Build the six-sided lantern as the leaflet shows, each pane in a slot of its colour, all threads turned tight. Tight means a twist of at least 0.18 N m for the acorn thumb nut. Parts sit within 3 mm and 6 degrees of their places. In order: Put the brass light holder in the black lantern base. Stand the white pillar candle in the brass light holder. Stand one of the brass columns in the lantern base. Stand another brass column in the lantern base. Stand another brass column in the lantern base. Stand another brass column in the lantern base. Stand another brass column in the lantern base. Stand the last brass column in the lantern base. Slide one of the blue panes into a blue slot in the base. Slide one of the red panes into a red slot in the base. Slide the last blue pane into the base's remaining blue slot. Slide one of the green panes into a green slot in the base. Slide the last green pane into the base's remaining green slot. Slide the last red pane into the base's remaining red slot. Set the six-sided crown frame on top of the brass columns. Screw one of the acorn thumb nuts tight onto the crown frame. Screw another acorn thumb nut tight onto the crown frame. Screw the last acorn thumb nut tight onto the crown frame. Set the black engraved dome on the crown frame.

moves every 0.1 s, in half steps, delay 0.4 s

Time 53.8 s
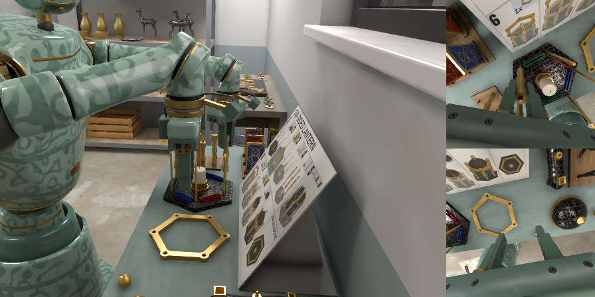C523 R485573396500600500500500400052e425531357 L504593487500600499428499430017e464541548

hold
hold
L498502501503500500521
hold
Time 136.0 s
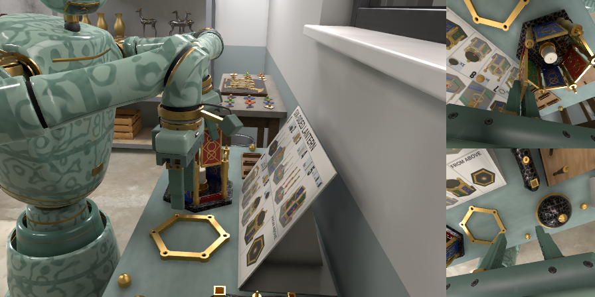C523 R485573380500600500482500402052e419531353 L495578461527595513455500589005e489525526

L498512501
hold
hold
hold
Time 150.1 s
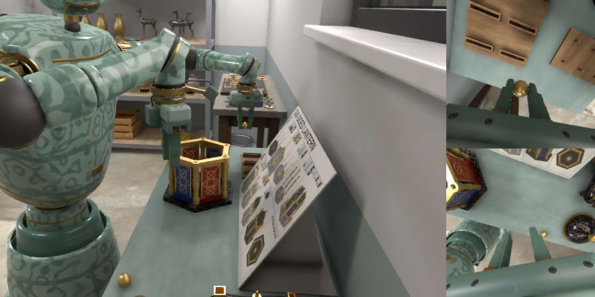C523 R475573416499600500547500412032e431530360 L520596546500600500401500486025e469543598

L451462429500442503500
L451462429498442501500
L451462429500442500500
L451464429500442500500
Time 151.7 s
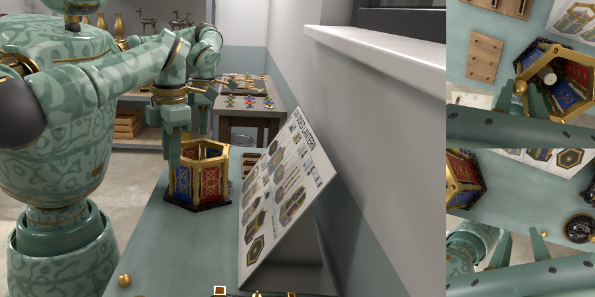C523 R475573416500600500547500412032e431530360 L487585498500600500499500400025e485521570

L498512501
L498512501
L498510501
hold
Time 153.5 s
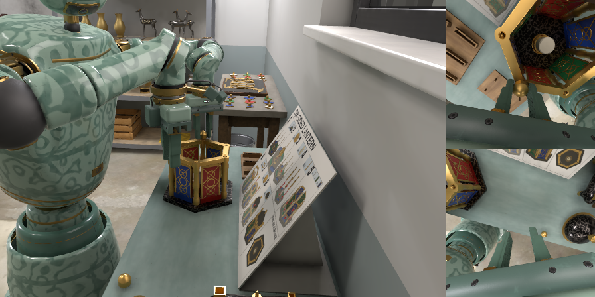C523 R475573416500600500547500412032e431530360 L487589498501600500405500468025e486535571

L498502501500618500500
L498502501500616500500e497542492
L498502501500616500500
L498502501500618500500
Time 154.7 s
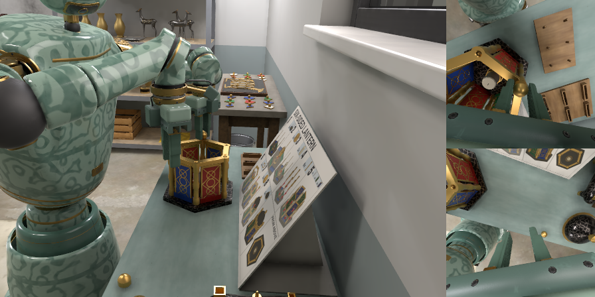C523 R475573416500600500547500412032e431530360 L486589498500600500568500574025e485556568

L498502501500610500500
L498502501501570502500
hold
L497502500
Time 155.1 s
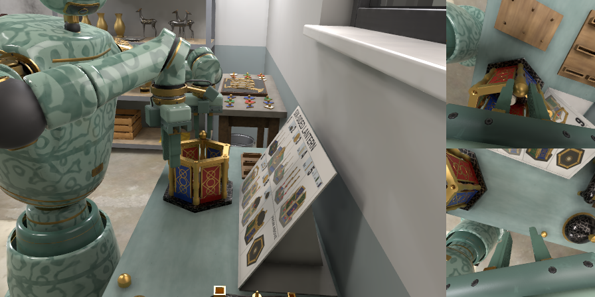C523 R475573416500600500547500412032e431530360 L487589499500600501600500496025e485555568

hold
L497502500498502501510
L498502501500500500508
L498502501500500500500
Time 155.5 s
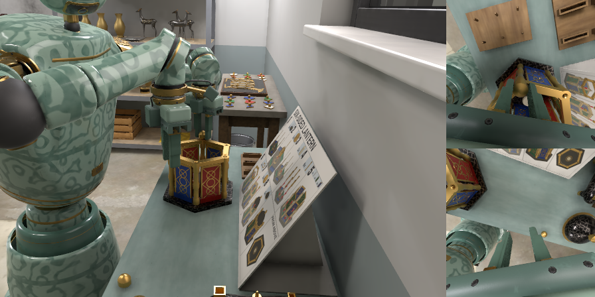C523 R475573416500600500547500412032e431530360 L487589499501600501584500446025e485559566

hold
L498498501500492500500
L498498501500454500500
L499498498500414500500
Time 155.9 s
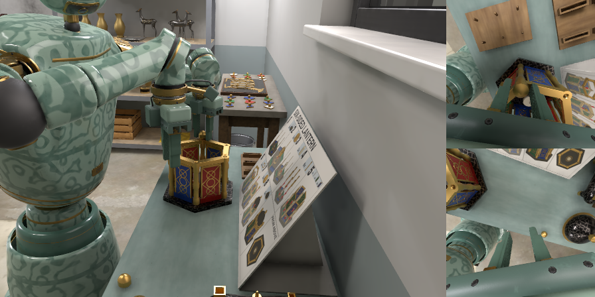C523 R475573416500600500547500412032e431530360 L487589499500600501584500446033e485559567

L500498500500396500500
L498498501500394500500
L498498501500394500500
L500498500499392498500
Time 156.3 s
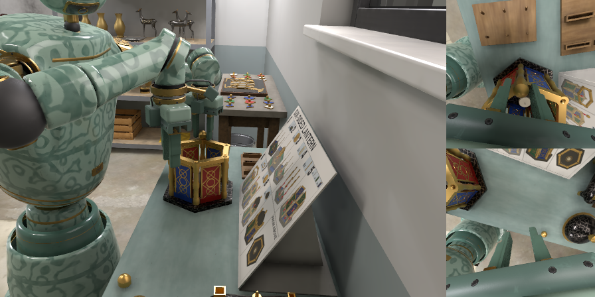C523 R475573416500600500547500412032e431530360 L486589499500600500594500467033e485558567

L500498500499392498500
L497498500500394500500
L499498498500394500500
L500498500500394500500e501474502
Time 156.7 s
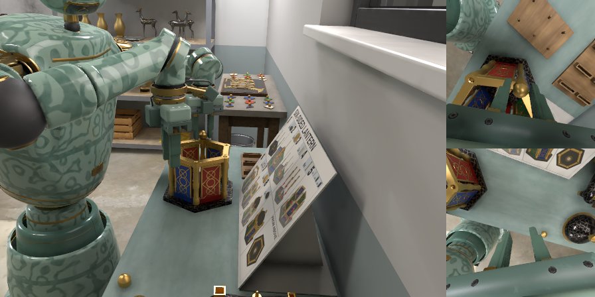C523 R475573416500600500547500412032e431530360 L487589499500600500589500546033e486549569

L500498500500392500500
L500498500500392500500
L500498500502392499500
L498498501500394500500
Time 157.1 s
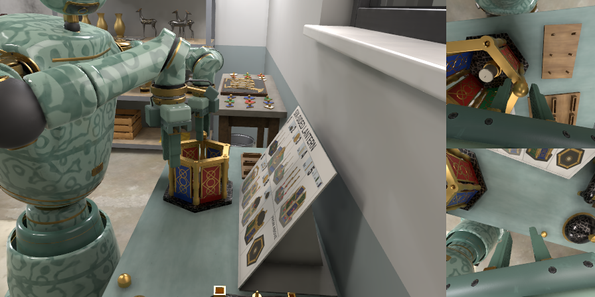C523 R475573416500600500547500412032e431530360 L486589498500600500528500596033e486541571

L498498501499394498500
L500498500500392500500
L499498498500392500500
L499498498500392500500
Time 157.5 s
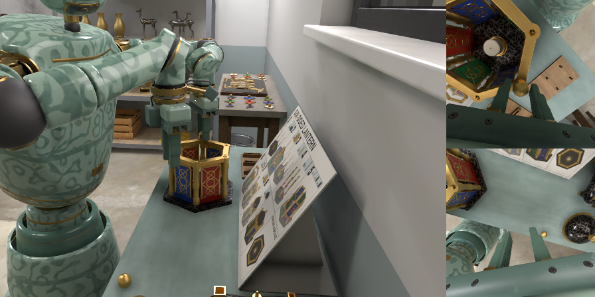C523 R475573416500600500547500412032e431530360 L487589498500600500449500586033e486534571

L498498501500392500500
L498498501500392500500
L500498500500394500500
L500498500500394500500
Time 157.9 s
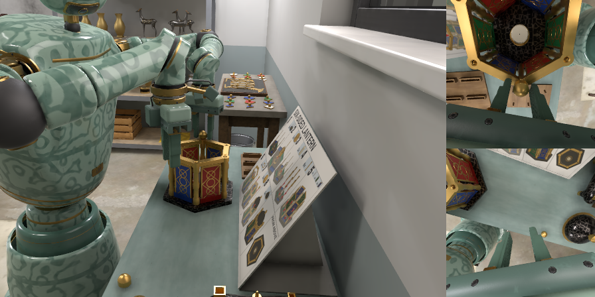C523 R475573416500600500547500412032e431530360 L487589498500600500403500523033e486527571

L498498501500392500500
L498498501498400501500
L499498498498440501500
L500498500500478500500
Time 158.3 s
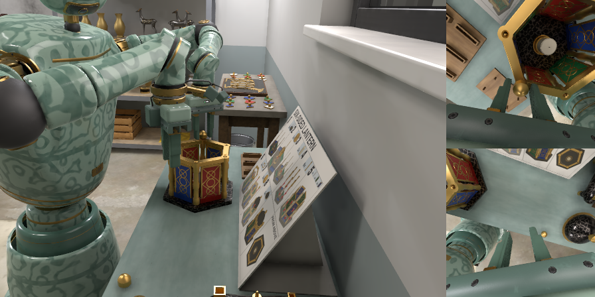C523 R475573416500600500547500412032e431530360 L487589498500600500417501445033e485520570

hold
hold
hold
hold
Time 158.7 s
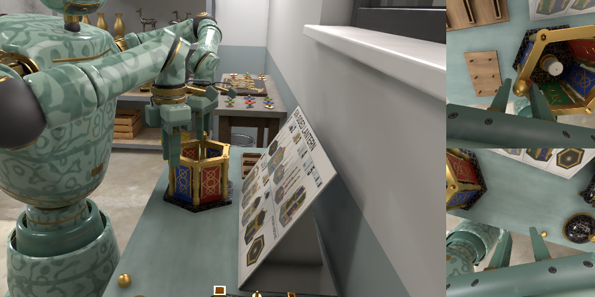C523 R475573416500600500547500412032e431530360 L487589498500600500461500408033e484514568

L497498500500500500488
hold
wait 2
L498500501500526500500
L497500500500568500494
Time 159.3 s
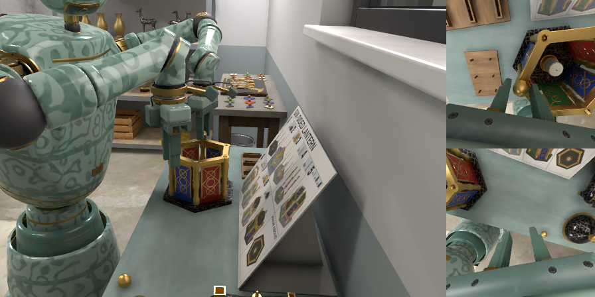C523 R475573416500600500547500412032e431530360 L487589498500600500462500408028e484514568

L497500500500598500500
L496500501500608500500
L496500501500608500500
L498500501500608500500
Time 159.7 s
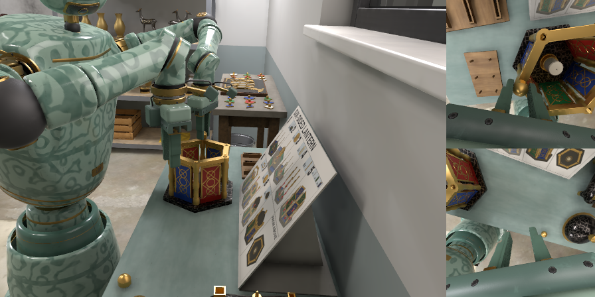C523 R475573416500600500547500412032e431530360 L486589498500600500455500411025e484514568

L498500501500608500500
L498500501500610500500
L498500501500608500500
L498500501500608500500
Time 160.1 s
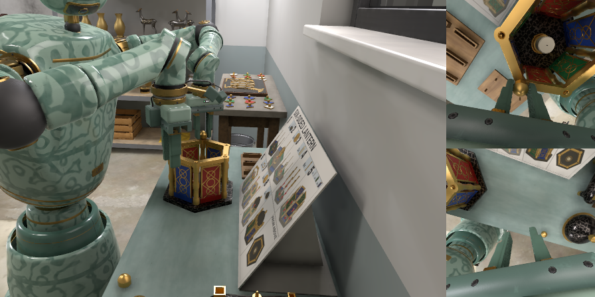C523 R475573416500600500547500412032e431530360 L486589498500600500405500468025e485521570

L498500501500608500500e503540500
L498500501500608500500
L498500501500610500500
L498500501500608500500
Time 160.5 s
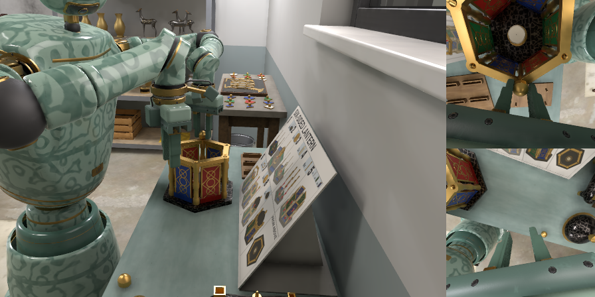C523 R475573416500600500547500412032e431530360 L486589498500600500412500548025e486528571

L498500501500610500500
L498500501500608500500
L498500501500608500500
L500502500500608500500e500540493
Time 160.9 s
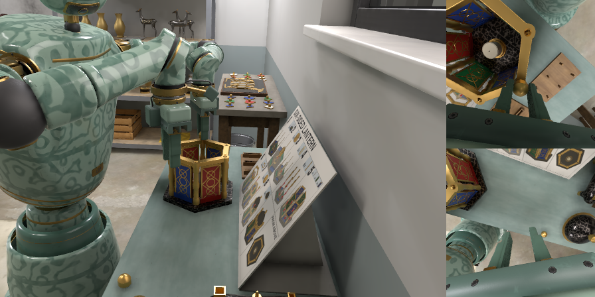C523 R475573416500600500547500412032e431530360 L486589498500600500475500597025e486536571

L500502500500610500500
L498502501500610500500
L498502501500608500500
L497502500501608502500e496540488
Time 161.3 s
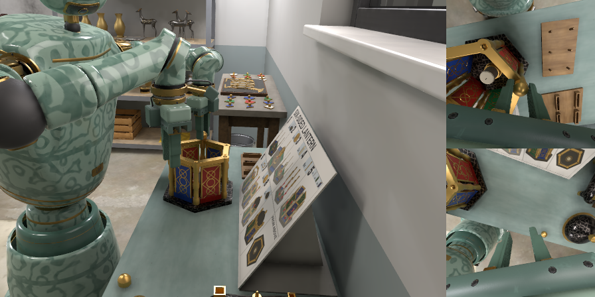C523 R475573416500600500547500412032e431530360 L486589498500600500554500584025e486543571

L497502500501608502500
L497502500500608500500
L497502500498584501500
L497502500498540501500
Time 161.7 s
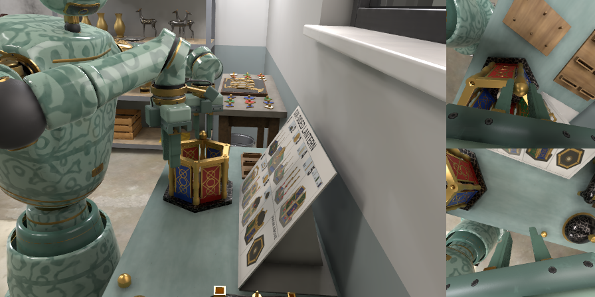C523 R475573416500600500547500412032e431530360 L487589499500600500598500518025e486551569

L497502500500510500500
hold
hold
L497502500501498502510
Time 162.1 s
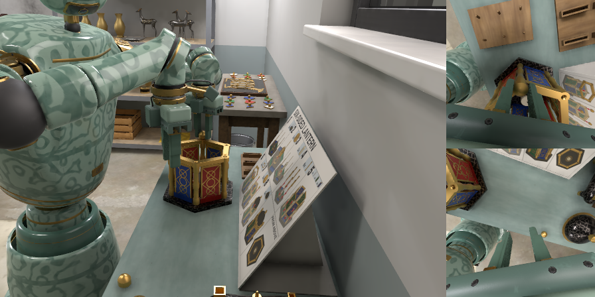C523 R475573416500600500547500412032e431530360 L487589498501600500584499446025e485558567

L497502500501498502509
hold
hold
L498498501499476498500
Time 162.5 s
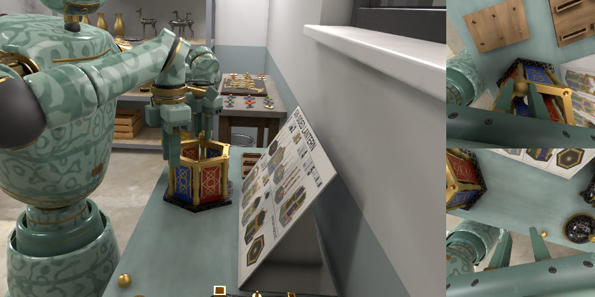C523 R475573416500600500547500412032e431530360 L487589498501600500581499442025e485558567

L498498501499432498500
L500498500500402500500e504472509
L500498500500392500500
L498498501500394500500
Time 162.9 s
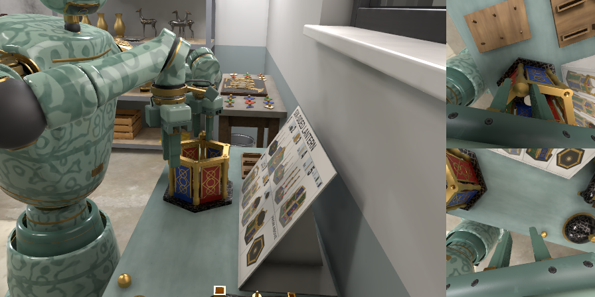C523 R475573416500600500547500412032e431530360 L487589498500600500582500442034e485558567

L498498501499394498500
L498498501500392500500
L499498498500392500500
L499498498500392500500e501472502
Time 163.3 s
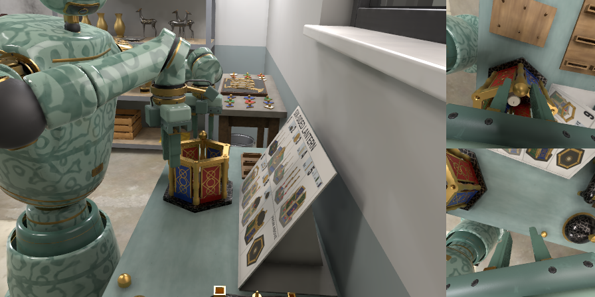C523 R475573416500600500547500412032e431530360 L487589498500600500600500503034e486553569

L498498501499392498500
L498500501500394500500
L500500500500394500500
L500498500500392500500
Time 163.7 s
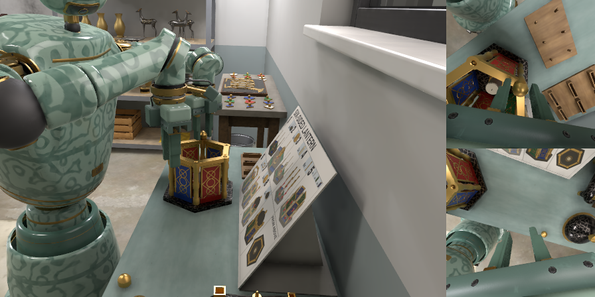C523 R475573416500600500547500412032e431530360 L486589498500600500567500574034e486544570

L498498501500392500500
L498498501500394500500
L500498500500394500500
L499498498500392500500
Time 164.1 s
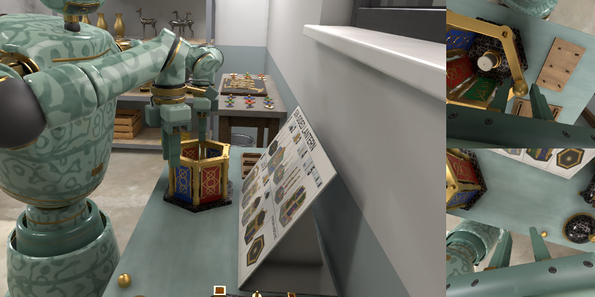C523 R475573416500600500547500412032e431530360 L486589498500600500492500600034e486538571

L497498500500390500500
L498498501500394500500
L498498501500394500500
L499498498500392500500
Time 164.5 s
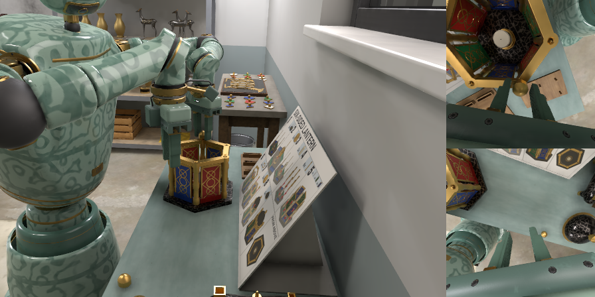C523 R475573416500600500547500412032e431530360 L486589499500600500422500563034e486530571

L499498498500392500500
L498498501500392500500
L498500501500392500500
L498500501500416500500
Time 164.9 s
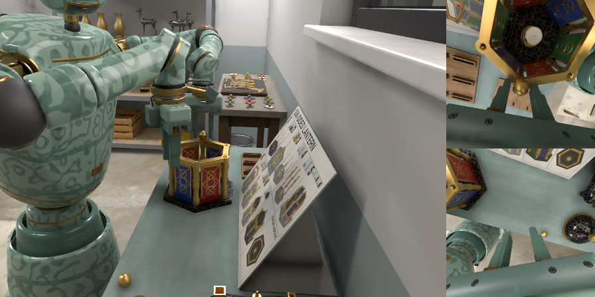C523 R475573416500600500547500412032e431530360 L486589499500600500401500487034e485523570

L500498500500460500500
hold
hold
hold
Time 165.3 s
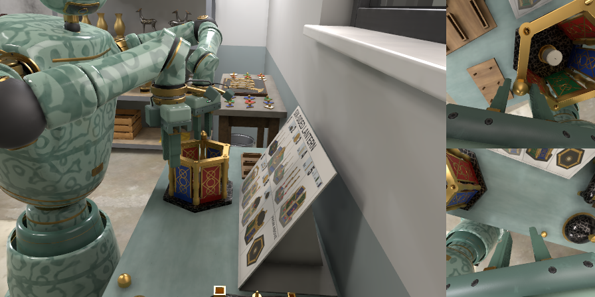C523 R475573416500600500547500412032e431530360 L486589498500600500442500418034e484515568

L498500501500500500487
hold
hold
hold
L497498500500526500494
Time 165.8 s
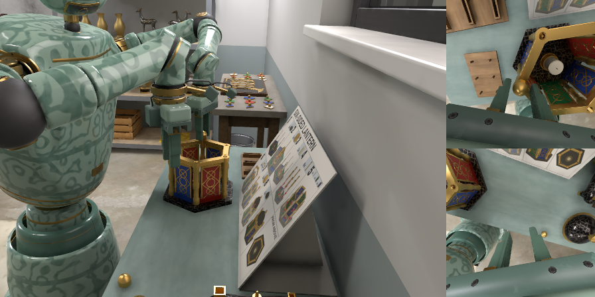C523 R475573416500600500547500412032e431530360 L486589498500600500458500409034e484514568

L497498500500570500500
L498500501500598500500
L498500501500606500500
L497500500500608500500
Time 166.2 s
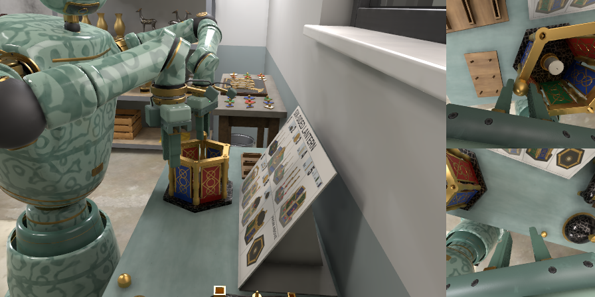C523 R475573416500600500547500412032e431530360 L486589499500600501456501410025e484514568

L497500500500608500500
L497500500500608500500
L497500500500610500500
L497500500501608502500e505540504
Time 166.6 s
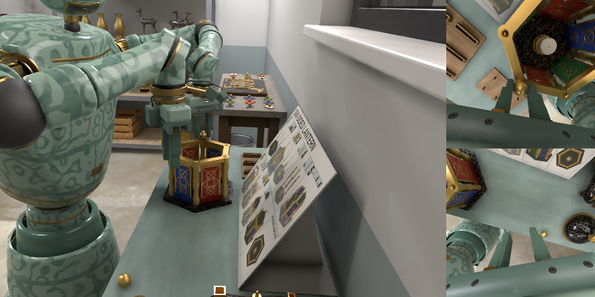C523 R475573416500600500547500412032e431530360 L486589499501600500408501462025e485519570

L497500500501610502500
L497500500500608500500
L497500500500608500500
L497500500500610500500
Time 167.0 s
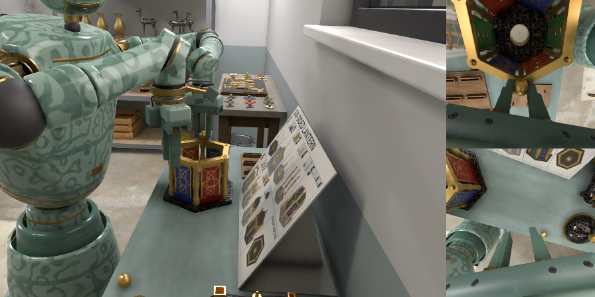C523 R475573416500600500547500412032e431530360 L486589498501600500409501542025e486526571

L497500500498608501500
L497500500500608503500
L498500501501608502500
L498500501500608500500
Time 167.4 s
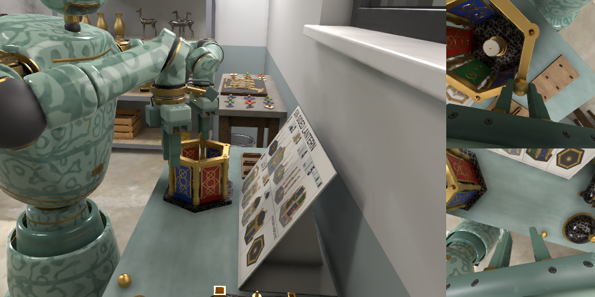C523 R475573416500600500547500412032e431530360 L487589498501600500469500595025e486534571

L498500501500608500500e498542497
L498500501500610500500
L498500501500608500500
L498500501500608500500
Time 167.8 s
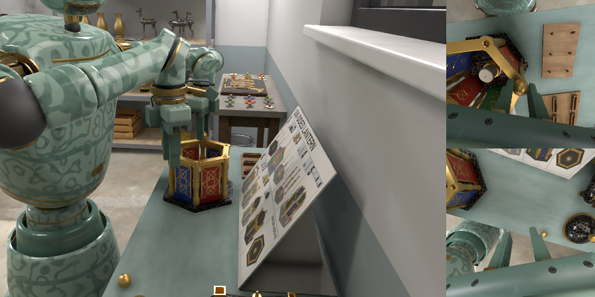C523 R475573416500600500547500412032e431530360 L487589498500600500548500588025e487541571

L498500501500608500500
L498500501498610501500
L498500501500610503500e495542489
L498502501501584502500
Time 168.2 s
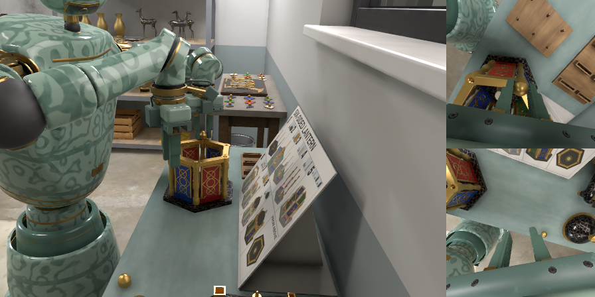C523 R475573416500600500547500412032e431530360 L487589498500600500597499525025e486549569

L498502501500540500500
hold
hold
L498502501500498500510
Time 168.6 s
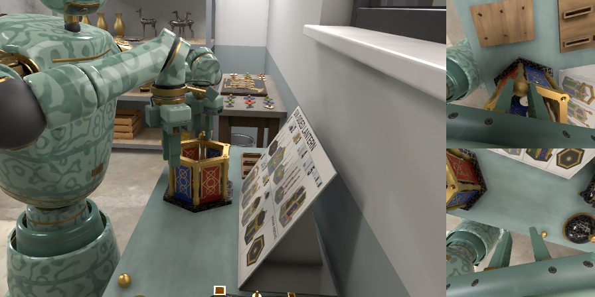C523 R475573416500600500547500412032e431530360 L487589498500600500585500447025e485557567

L498502501500498500509
hold
L497498500
L497498500500492500500
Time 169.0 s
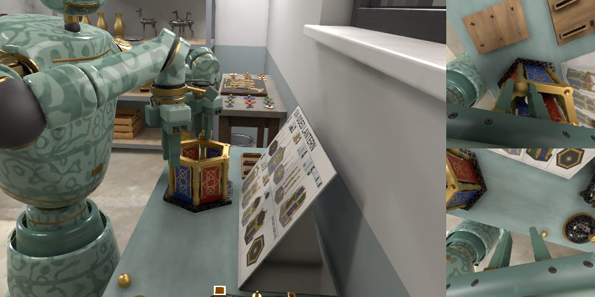C523 R475573416500600500547500412032e431530360 L487589498500600500579500439025e485559567

L498498501500454500500
L500498500500414500500
L500498500500396500500
L500498500500394500500e504468509
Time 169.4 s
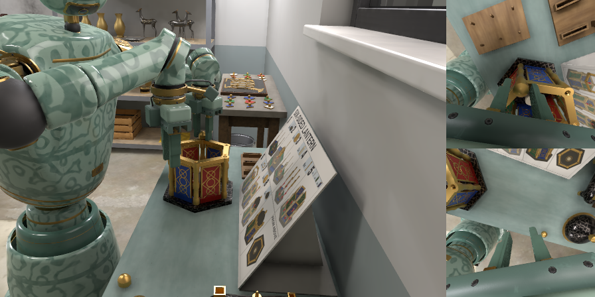C523 R475573416500600500547500412032e431530360 L486589498500600500580500440034e485559567

L500498500499394498500
L498498501500392497500
L498498501500392500500
L499498498500394500500
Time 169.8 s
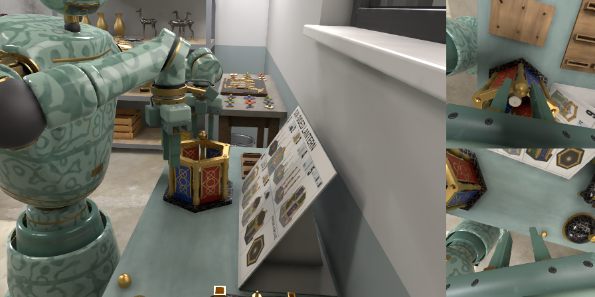C523 R475573416500600500547500412032e431530360 L486589498500600500600500499034e486553569

L500498500500394500500
L498498501500392500500e500472503
L498498501500392500500
L500498500499394498500
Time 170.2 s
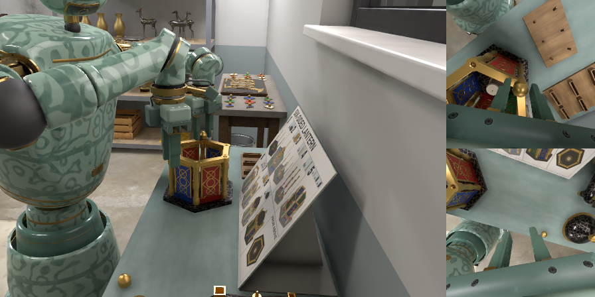C523 R475573416500600500547500412032e431530360 L486589499500600500569500572034e486546570

L500498500499392498500
L497498500500394500500
L497498500500392500500
L500498500500392500500
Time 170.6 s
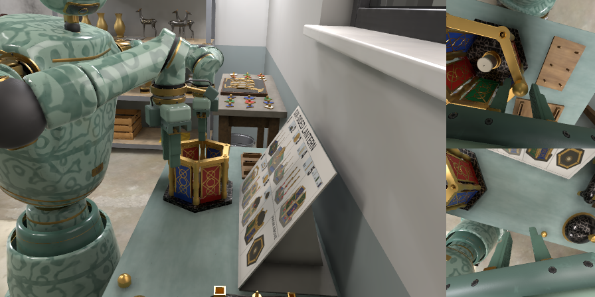C523 R475573416500600500547500412032e431530360 L486589498500600500495500600034e486539571

L500498500500394500500
L498498501500394500500
L498498501500392500500
L499498498500392500500
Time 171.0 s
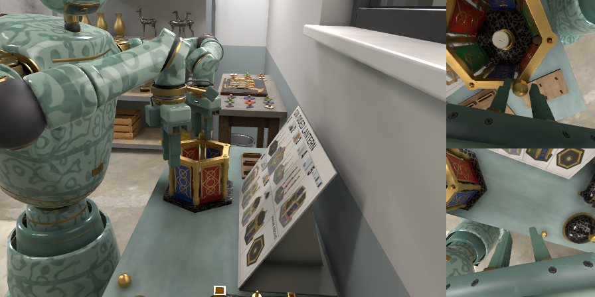C523 R475573416500600500547500412032e431530360 L486589498501600500424500565034e486531571

L499498498500394500500
L498498501500392500500
L498498501498394501500
L500498500497400500500
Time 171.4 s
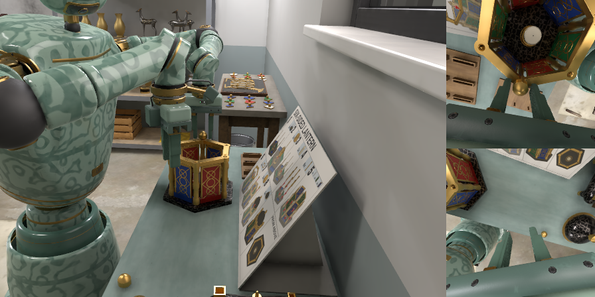C523 R475573416500600500547500412032e431530360 L486589499500600500401500490034e485524570

L500500500500436500500
hold
L497498500500498500500
L498498501
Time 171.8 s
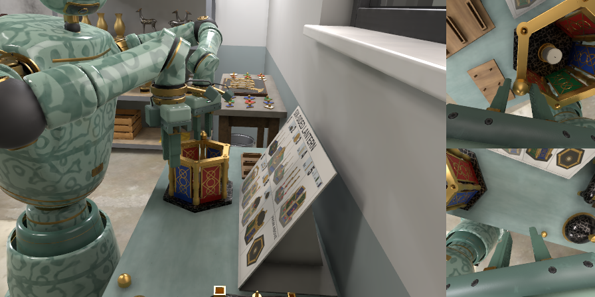C523 R475573416500600500547500412032e431530360 L486589499500600500439500421034e484517569

L498498501500500500466
hold
hold
hold
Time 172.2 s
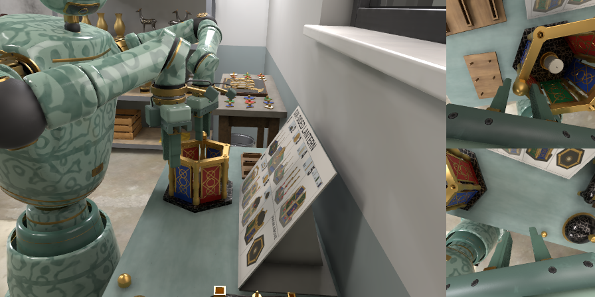C523 R475573416500600500547500412032e431530360 L486589498500600500454500411034e484514568

L500500500500508500500
L500500500500546500500
L500500500500588500500
L500500500500606500500
L499500498500608500500
